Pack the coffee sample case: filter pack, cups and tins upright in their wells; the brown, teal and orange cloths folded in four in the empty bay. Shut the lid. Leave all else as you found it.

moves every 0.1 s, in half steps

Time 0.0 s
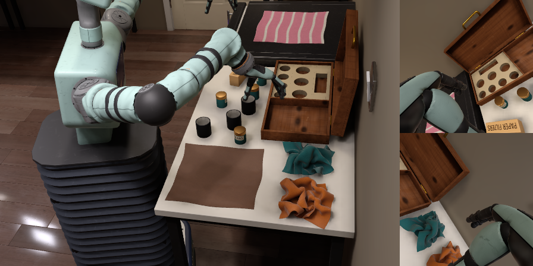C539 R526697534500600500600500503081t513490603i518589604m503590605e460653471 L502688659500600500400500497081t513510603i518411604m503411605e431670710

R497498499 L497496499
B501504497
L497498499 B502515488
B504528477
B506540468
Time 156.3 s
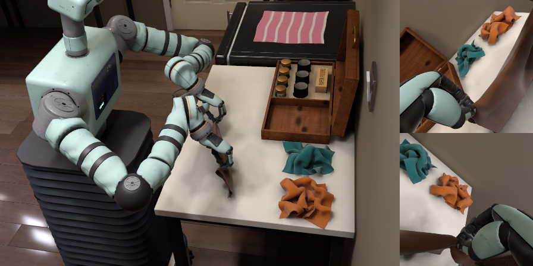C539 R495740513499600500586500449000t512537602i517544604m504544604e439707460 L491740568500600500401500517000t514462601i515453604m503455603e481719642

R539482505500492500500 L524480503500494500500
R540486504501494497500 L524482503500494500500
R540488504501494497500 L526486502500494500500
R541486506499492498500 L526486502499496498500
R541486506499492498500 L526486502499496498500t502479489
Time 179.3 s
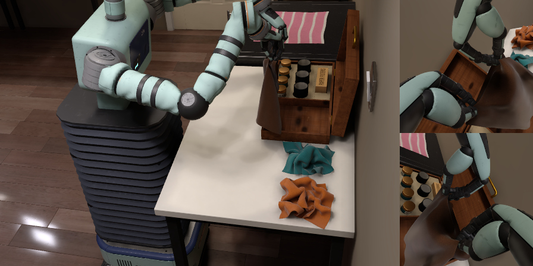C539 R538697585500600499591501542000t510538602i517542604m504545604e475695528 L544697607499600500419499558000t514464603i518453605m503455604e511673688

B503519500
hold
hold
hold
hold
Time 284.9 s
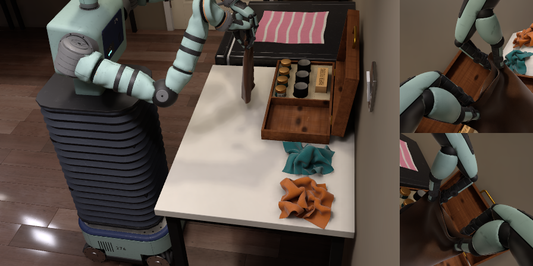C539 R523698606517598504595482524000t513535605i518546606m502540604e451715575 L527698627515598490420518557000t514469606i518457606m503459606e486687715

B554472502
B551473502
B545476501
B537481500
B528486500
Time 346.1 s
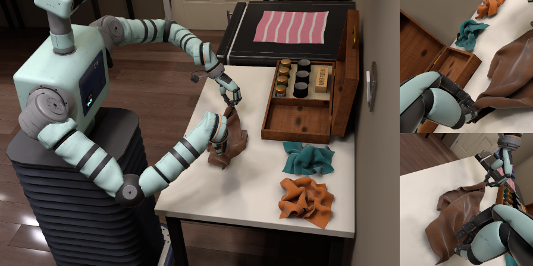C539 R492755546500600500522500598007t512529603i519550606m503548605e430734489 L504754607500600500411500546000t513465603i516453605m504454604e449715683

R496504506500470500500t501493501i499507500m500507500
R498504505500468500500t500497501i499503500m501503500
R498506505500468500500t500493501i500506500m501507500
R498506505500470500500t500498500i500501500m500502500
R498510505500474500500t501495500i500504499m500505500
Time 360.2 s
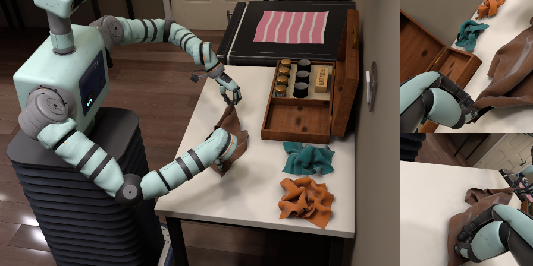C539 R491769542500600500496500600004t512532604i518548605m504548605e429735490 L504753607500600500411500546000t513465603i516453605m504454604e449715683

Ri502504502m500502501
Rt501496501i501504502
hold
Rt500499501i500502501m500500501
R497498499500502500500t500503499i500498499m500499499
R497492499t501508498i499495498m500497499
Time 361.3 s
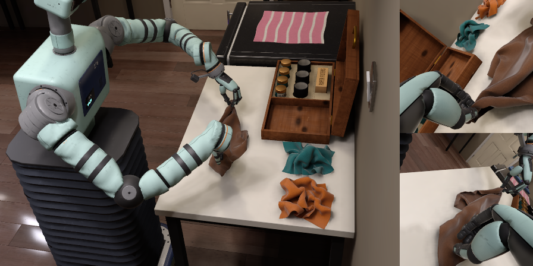C539 R490761543500600499508500600008t513530604i518550605m504550605e429734487 L504753607500600500411500546000t513465603i516453605m504454604e449715683

R490482512502528499500t500497500i500502500m500501500
R489486514500534500500t500496500i500504500m500503500
R489488517501536502500t500499500i500501500m500501500
R488488520503536501500t500497500i500503500m500503500
R486488521502534499500t500498500i500501500m500501500e486518507
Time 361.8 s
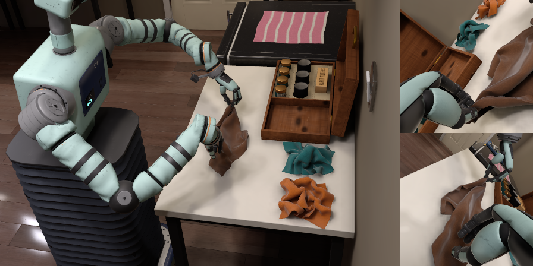C539 R488758548500600500540500592016t513525604i518554605m504554605e425737485 L504753607500600500411500546000t513465603i516453605m504454604e449715683

R486490521500534500500t500497500i500502500m500502500e488518511
R488488520500536500500
R488490520500534500500i500502500m500502500
R487492518500534500500t500499500
R487494518500536500500t500499500
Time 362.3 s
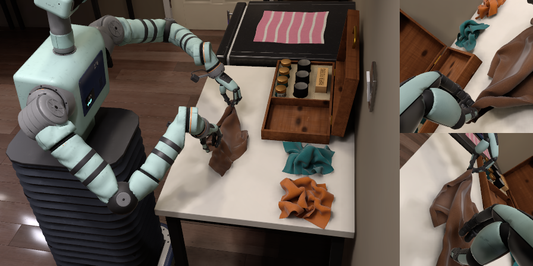C539 R485756553500600500568500573020t513523604i518556605m504556606e422740488 L504753607500600500411500546000t513465603i516453605m504454604e449715683

R488494520502534499500
R489496522500534500500
R489500522500534500500
R488502520499534498500e492520538
R488502520500536500500e491520540
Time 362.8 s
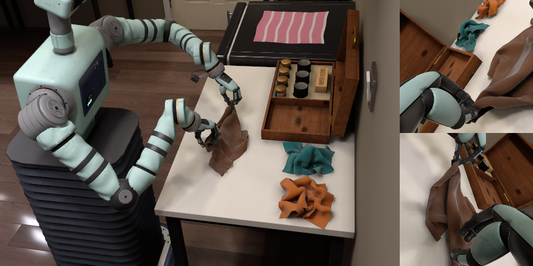C539 R482756559500600500589500546021t513522604i518556605m504556606e421745495 L504753607500600500411500546000t513465603i516453605m504454604e449715683

R489502522500536500500e499510532
R487504522500534500500e507500523
R488504520500534500500e512496519
R489502519500532500500e512494519
R491500514499526498500e511494517
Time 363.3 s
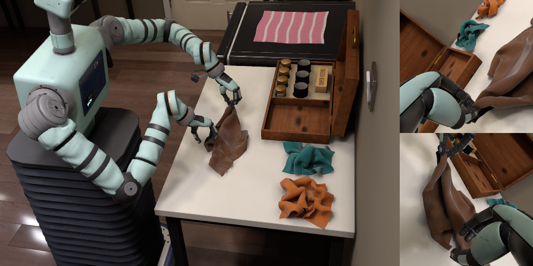C539 R480758565500600500599500516021t513522604i518556605m504556606e422745502 L504753607500600500411500546000t513465603i516453605m504454604e449715683

R492500511500518500500e510494511
R496500505500510500500e507496505
hold
hold
R497496499
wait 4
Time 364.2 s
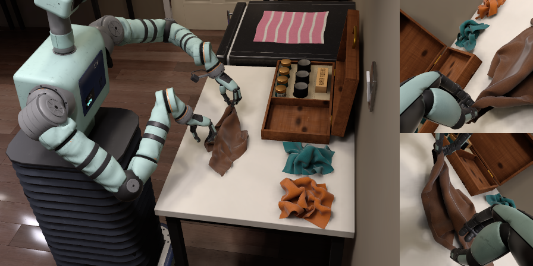C539 R479758566500600500600500509021t513522604i518556605m504556606e423745504 L504753607500600500411500546000t513465603i516453605m504454604e449715683

hold
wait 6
R497502499e505494493
R498506501500498500500e509490486
R499512503500494500500e507492487
R497516504500492500500m500499500e503496487
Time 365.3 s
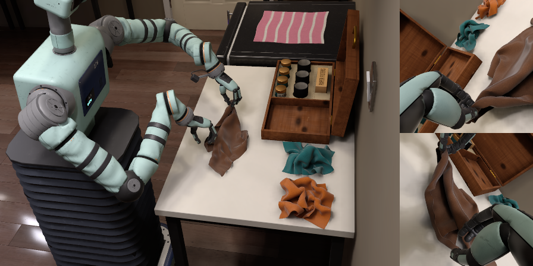C539 R479761567500600500599500512021t513522604i518556605m504556606e425744502 L504753607500600500411500546000t513465603i516453605m504454604e449715683

R497518504502494499500e502498490
R498518505502494499500
R496518506500492500500t500501500i500499500
R498516505500492500500
R497512504
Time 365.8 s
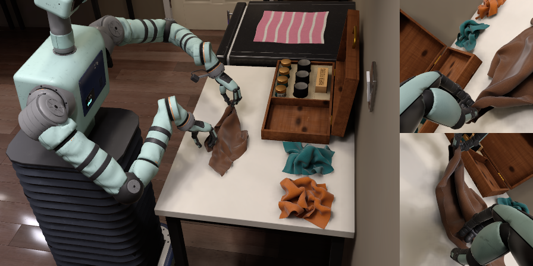C539 R479767569500600500598500518020t513523604i518555605m504555606e424743500 L504753607500600500411500546000t513465603i516453605m504454604e449715683

R498506501500498500500
R498502501500498500500
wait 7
R497498499
hold
hold
R499498498
hold
R496498497
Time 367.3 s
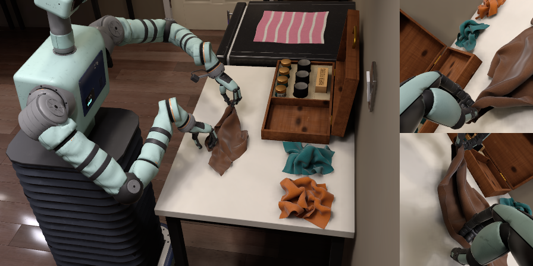C539 R479768569500600500598500519019t513523604i518555605m504555606e424743500 L504753607500600500411500546000t513465603i516453605m504454604e449715683

hold
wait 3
R499500498
R499502498
R497502499
hold
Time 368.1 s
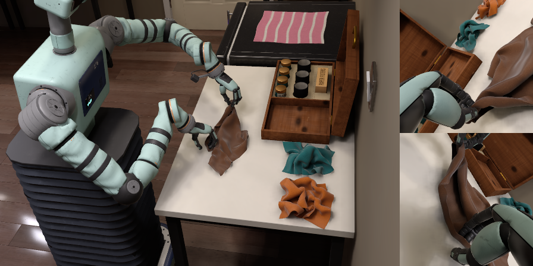C539 R479768569500600500598500519019t513523604i518555605m504555605e424744500 L504753607500600500411500546000t513465603i516453605m504454604e449715683

Rm500501500
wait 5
Rt500503500i500497500m500498500
Ri500498500m500499500
Rt501513497i500492498m500496499
Rt500501500i500499500m499500500
Rt501508497i500494498m500497499
Rt500496502i500502501m500500501
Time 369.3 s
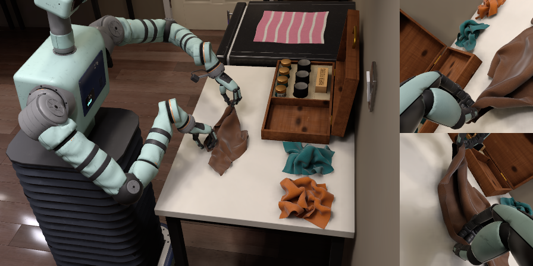C539 R479769569500600500598500519006t513532603i518549604m503552604e424744500 L504753607500600500411500546000t513465603i516453605m504454604e449715683

Rt500502500i500499500m500499500
Rt499496502i500501501m500499501
Rt500502499i500499500
Rt501512496i499493498m500496499
R497500499t500501500i500501500m500501500
Rt500506498i500497499m500498499
Rt501511496i500493498m500497499
hold
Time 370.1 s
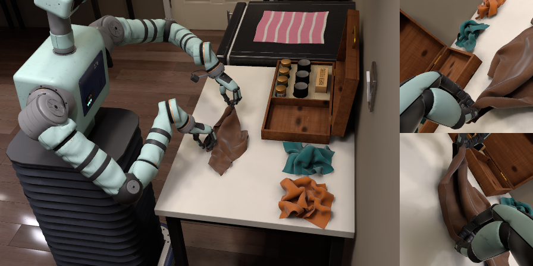C539 R479769569500600500598500519001t513535603i517547604m503549604e424744500 L504753607500600500411500546000t513465603i516453605m504454604e449715683

Rt502514494i499491496m500496499
Rt503521489i499485493m500494498
Rt503522488i499484492m501493497
Rt503522488
hold
Rt504522488
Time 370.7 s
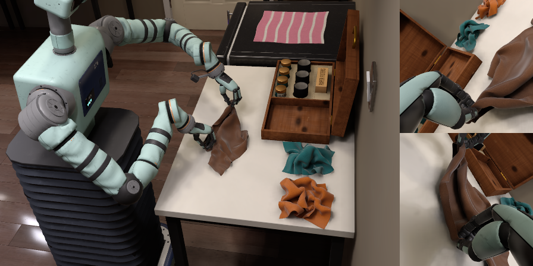C539 R479769569500600500598500519000t512538602i518544603m504546603e424744500 L504753607500600500411500546000t513465603i516453605m504454604e449715683

Rm500493497
hold
Ri498486493
R499496498
R500490496 L497494499
R501482493500502500500 L497492499
R500476491500504500500i499486493 L495490498
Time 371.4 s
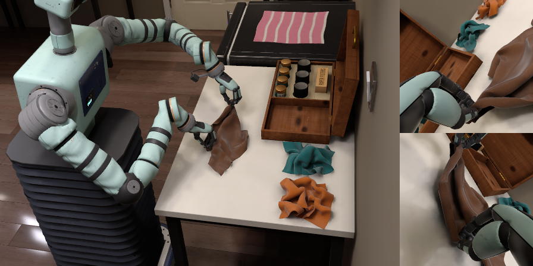C539 R480767568500600500598500518000t511539602i517544603m504546604e424743500 L504753607500600500411500546000t513465603i516453605m504454604e449715683

R502470490500504500500 L495490498
R502468490500504500500 L495488498
R502468490500504500500t505522488 L495488498
R502468490500504500500 L497488499500502500500
R502468490502504499500 L496486497
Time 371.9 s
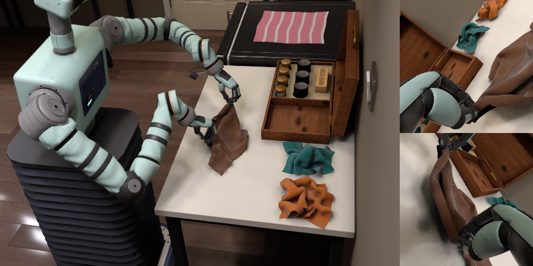C539 R481759566500600500599500515000t511539602i518543603m504546604e426743501 L503750607500600500412500547000t513465603i516453605m504454604e449714684

R503468489500504500500 L495484496
R504466487500504500500i499486493m500492497 L497480495
R508460480500506500500e513486498 L498476492
R510454475500508500500i499485493 L498470487
R511452474500508500500t506522488 L500464482
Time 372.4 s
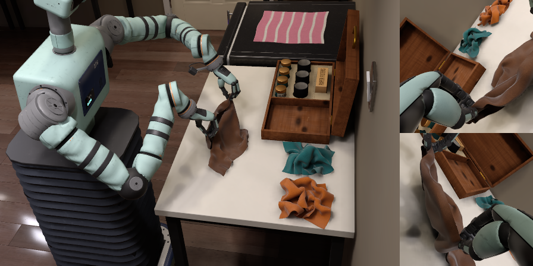C539 R483748561500600500600500509000t510539602i517543604m504547605e428740501 L503744605500600500412500547000t513465603i516453605m504454604e452711683

R513452473500508500500e521480496 L502460481
R513452473500510500500i499485492m500491495e528468484 L502458481
R513450473499510498500t506523487e529464483 L502458481
R513450473499508498500 L502458481
R511450474500508500500 L500458482
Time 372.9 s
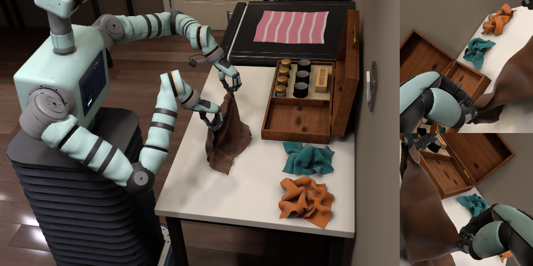C539 R487737554500600500600500502000t510540602i518542603m503546604e434733498 L504735600500600500412500547000t513465603i516453605m504454604e458706679

R510450472500508500500 L500458482
R510452472498508501500e520466487 L501458479
R512452471498508501500e524452472 L502458477
R511452469500506500500e524444459 L502456474
R510452466500504500500e519442454 L503454471
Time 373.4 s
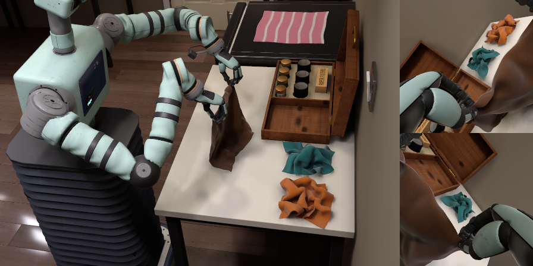C539 R491723546500600500600500494000t510540602i518542603m503546604e440722493 L505722594500600500412500547000t513465603i516453605m504454604e464700674

R507452465500504500500e514440457 L503454471
R508454467500504500500e510440459 L502454470
R508454467500504500500e507448465 L502454470
R508454467500504500500 L502454470
R508454467500504500500 L502454470499500498500
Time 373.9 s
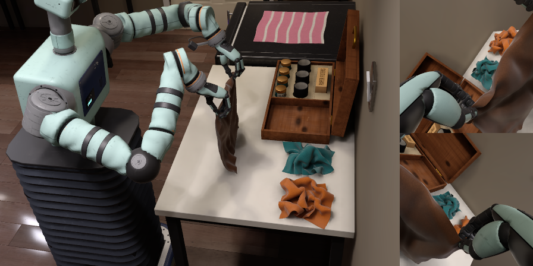C539 R494711537500600500600500490000t510540602i518542603m503546604e443706482 L507710585500600500412500547000t513465603i516453605m504454604e470692666

R508454467500504500500 L502454470
R508454467500504500500e499456476 L502454472
R509456469500504500500e496456475 L502456472
R507462474502504499500 L502462477
R502472481 L500472482
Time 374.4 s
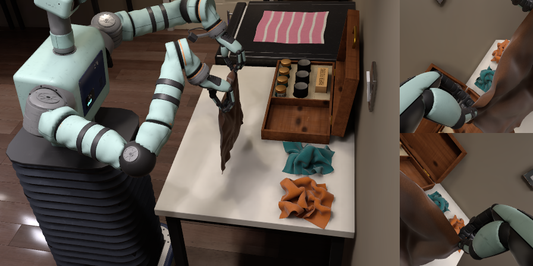C539 R497700528500600501599501487000t510540602i518542603m503546604e442695476 L508700578500600500412500547000t513465603i516453605m504454604e474684657

R499482489499502498500 L500484491
L498492496
hold
hold
hold
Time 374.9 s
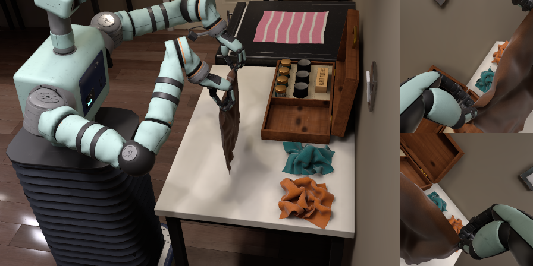C539 R497699528500600500599500486000t510540602i518542603m503546604e442693475 L508698577500600500412500547000t513465603i516453605m504454604e475683656

L498496501
hold
L496498502
hold
hold
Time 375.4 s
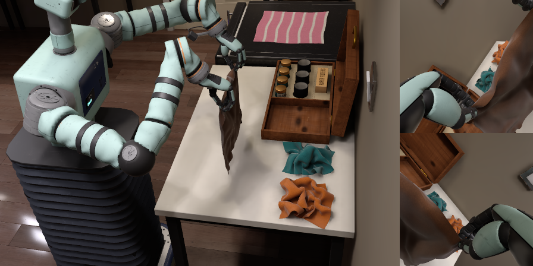C539 R497699528500600500599500486000t510540602i518542603m503546604e442694475 L508699578500600500412500547000t513465603i516453605m504454604e475683656

hold
hold
hold
hold
hold
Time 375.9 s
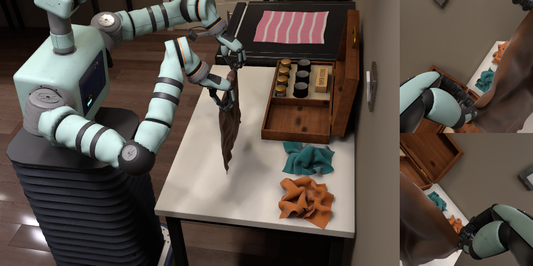C539 R497699528500600500599500486000t510540602i518542603m503546604e442694475 L508699578500600500412500547000t513465603i516453605m504454604e475683656

hold
hold
hold
hold
hold
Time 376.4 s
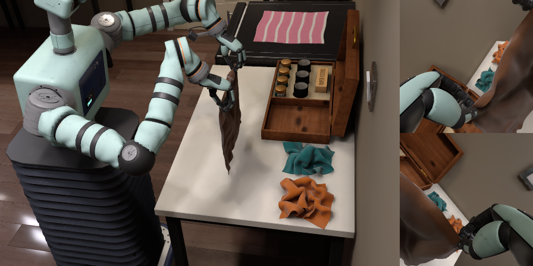C539 R497699528500600500599500486000t510540602i518542603m503546604e442694475 L508699578500600500412500547000t513465603i516453605m504454604e475683656

hold
hold
R505496493 L506496495
R513498486 L514496488
R523498479 L523498479
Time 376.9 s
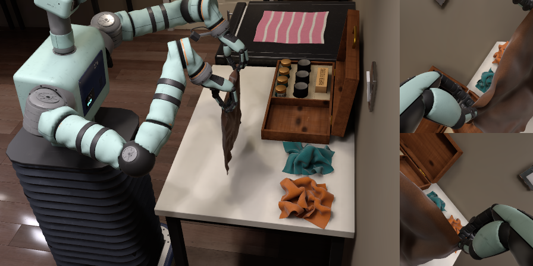C539 R500699525500600500599500486000t510540602i518542603m503546604e442694476 L511698576500600500412500547000t513465603i516453605m504454604e476683655

R533496472 L532498475
R535498468e506522515 L536496470e513512455
R537498467 L538496469
R537498467 L536498470
R535496468 L537498472
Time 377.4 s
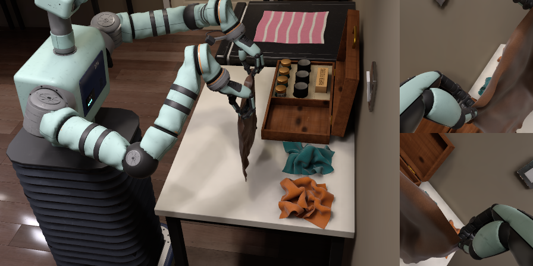C539 R511699516499600501599501486000t510540602i518542603m503546604e443698478 L522699567499600500412499547000t513465603i516453605m504454604e478685644

R536500470 L537500472
R537506472 L538506474
R536516475 L537516476
R535524480 L535524480
R525532487 L527534486
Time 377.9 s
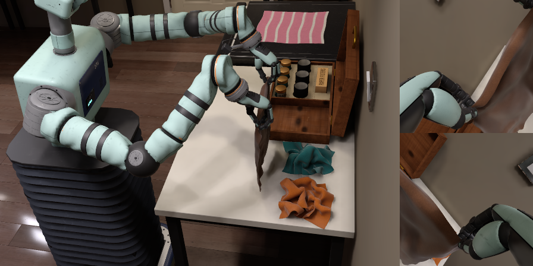C539 R521704509499600500599501486000t510540602i518542603m503546604e444699481 L533704561499600500412499547000t513465603i516453605m504454604e480687633

R512540492 L513540491
R492542497 L492542497
R477540503 L478542505
R471540508 L471540508
R469540509 L468538507
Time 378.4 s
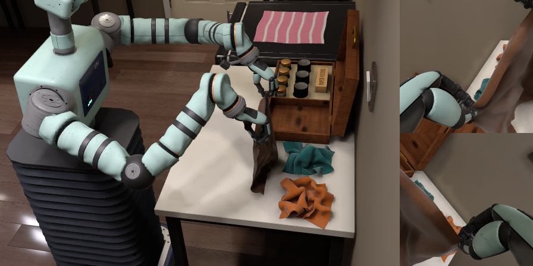C539 R518716509501600500599499486000t510540602i518542603m503546604e440708478 L529716561501600500412501547000t513465603i516453605m504454604e479694636

R466538508e479538495 L466538508
R465536507e479538495 L466538508
R463536508 L465538507
R463536508 L463536508
R462532508 L462532508
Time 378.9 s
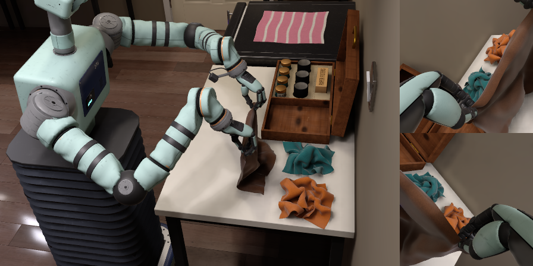C539 R509727511501600500599499486000t510540602i518542604m503546604e433718475 L520727563501600500412501547000t513465603i516453605m504454604e477702642

R460532509 L460532509
R462532508 L460532509
R462532508 L460532509
R460532509 L462532508
R460532509 L462534508
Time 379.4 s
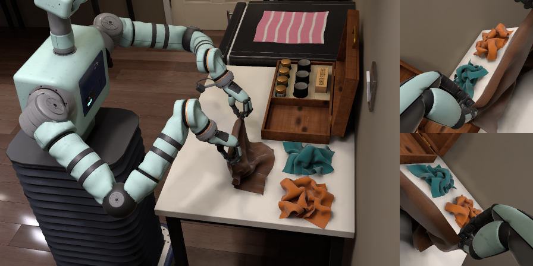C539 R499736514501600500599499486000t510540602i518542604m503546604e426726473 L510736565501600500412501547000t513465603i516453605m504454604e474708647

R462532508 L460532509
R462532508 L460532509
R460532509 L460532509
R460532509 L463532510
R462532508 L463532510
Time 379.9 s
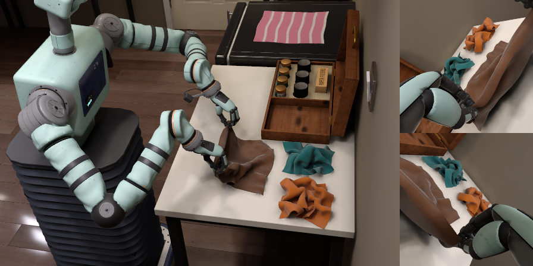C539 R487747516501600500599499486000t510540602i518542604m503546604e417733471 L499747568501600500412501547000t513465603i516453605m504454604e470715652

R462532508 L460532509
R460530509 L460532509
R458530510 L459530508501500502500
R458530510 L457530508
R459530508 L458530510
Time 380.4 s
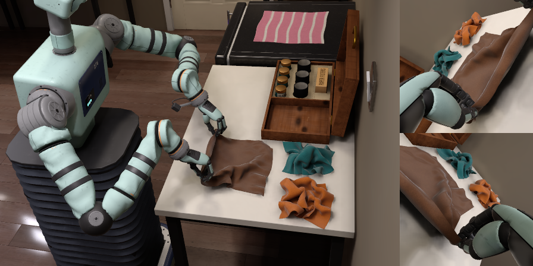C539 R476757519500600500599500486000t510540602i518542604m503546604e408739470 L488756570500600500412500547000t513465603i516453605m504454604e465721655

R459530508 L460530509
R460530509501500502500 L460530509
R460530509 L460530509
R463526508 L462526508
R471518506 L470520507
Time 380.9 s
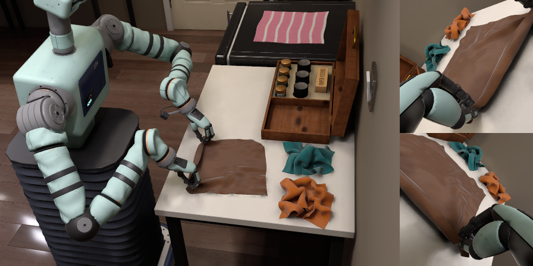C539 R466765521500600501599500486000t510540602i518542604m503546604e398744470 L477765573500600500412500547000t513465603i516453605m504454604e460728658

R480512506 L482512505
L490504503
hold
hold
R497498499
Rt506521488 Li500520491
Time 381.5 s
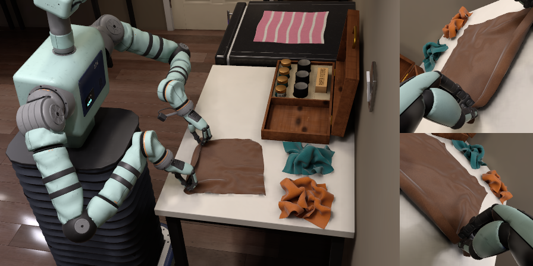C539 R464767521500600501599500486000t510540602i518542604m503546604e395744470 L476766573500600500411500547000t513465603i516453605m504454604e458730659

R496498500t505514493i498491495m501494497 L496498502t502482492i500514494m500505498
R491498500t503501499i499499499m501499499 L493500504t501495498i501504498m500500499
R489498501t503485503i500511502m501508501 L491498505t500511501i501492500m500491501
R491494500t503477503i501518502m501514501 L491494505t500517501i502486500m500486501
R491482500t504475502i500520501m501515500 L491482505t500519501i501484500m500486501
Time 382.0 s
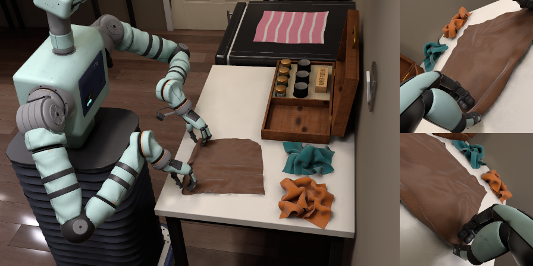C539 R463766521500600500599500486018t512525604i518555606m504556605e394745469 L474766574500600500411500547020t513476604i518444605m504444605e458730659

R494466501t501494501i500503500m500501500 L495468503t500504501i500497501m500498501
R498450501t500499500i500501500m499500500 L500450500t500501500i500499500m500499500
R504438500t500504500i500497500m500498500 L504436498t500496500i500502500m500503500
R508430498t500502500i500498500m500499500 L505430497i500502500
R510434497i500498500 L510434497
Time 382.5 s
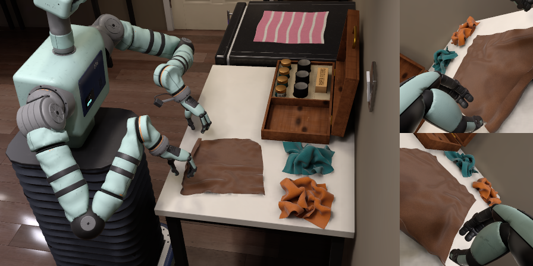C539 R464751521500600501599500486024t513521605i518557605m503558605e401743471 L475751574500600500412500547024t513478604i518442605m504443605e463724657

R506460499 L506460499
R500486500 L500486500
hold
hold
hold
hold
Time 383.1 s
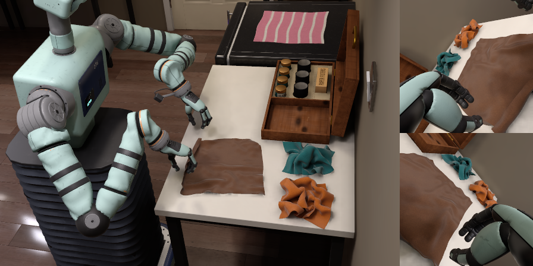C539 R464748521500600501599500486022t513522605i518556605m503557605e405742472 L476747574500600500412500547022t513478604i518443606m504443605e465721657

R499498503 L500498500
hold
hold
hold
R505498509499494498500t500501500 L496498502
R514500518499488498500i500499500 L495502503501500502500
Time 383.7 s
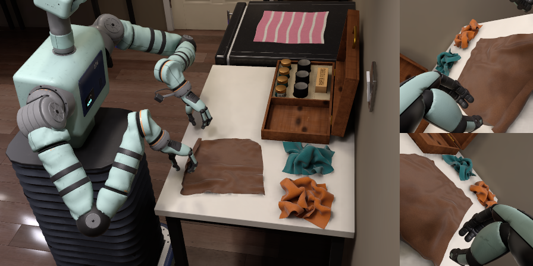C539 R465748522500600500599500488022t513522605i518556605m503557605e405742472 L476748574500600500412500547022t513478604i518443606m504443605e465721657

R522502529500482500500t500505499i500497499m500498499 L493504504502500504500
R527504540500476500500t500502500i500498500m500498500 L491506505502500504500
R530506545500472500500t500503499i500498499 L489506505502500504500
R533504546502470499500t500501500i500499500 L489506505503500505500
R534504548502470499500t500502500i500499500 L489508505503500505500
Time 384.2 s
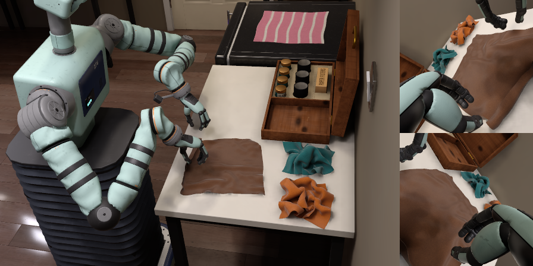C539 R473750532499600500599501511016t513525604i518554605m503555605e412741476 L474750575496600502412495547022t513478604i518443606m504443605e464722657

R533504546502470499500t500506498i500496499m500498499 L490508503503500505500
R533506546501472497500t500499500i500501500m500499500 L490508503503500505500
R533506546501472497500t500504499i500498499m500498499 L491508505503500505500
R532504549502470499500t499498501i500501501m500499500 L491508505503500505500
R530504545502470499500t500501500 L490510503503500505500
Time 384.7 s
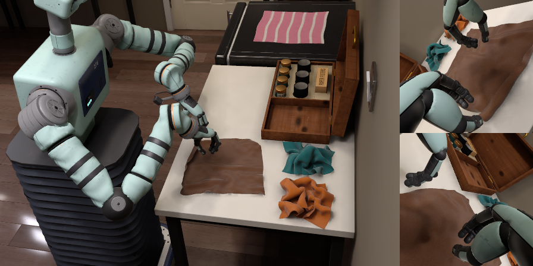C539 R483753545500600500592500538011t513529603i518552604m503553605e421738482 L472753576491599505412489546022t513478604i518443606m504443605e464722657

R526508538502472499500t501509497i500494498m500497499 L492510502503500505500
R519510528502476499500t500499500i500499500m500500501 L492510502502500504500
R513512520502484499500t500505499i500496499m500498500 L494510501
R508514516499492498500t499495502i500502501m500500501 L494510501
R505516513499496498500t500501500i500499500m500499499 L494510501
